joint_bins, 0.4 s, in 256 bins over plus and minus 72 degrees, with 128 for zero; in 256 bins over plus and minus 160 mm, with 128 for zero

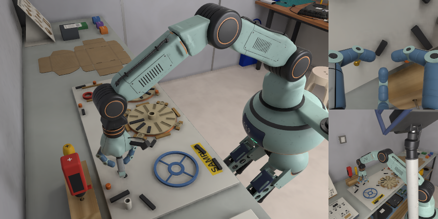R joints -9 46 64 -2 60 -20, 607 99 52, 0 0 -100, 87 49 0, 30, tips 0 -23 132, 20 12 133, -20 12 133. Torso joints 224. Base. Camera 644 650 678, -25 -76 -60, -95 32 0

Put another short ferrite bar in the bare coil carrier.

128 132 129 128 123 128 54 128 128 128 128 128 128 128 128 128 128 128 128 128
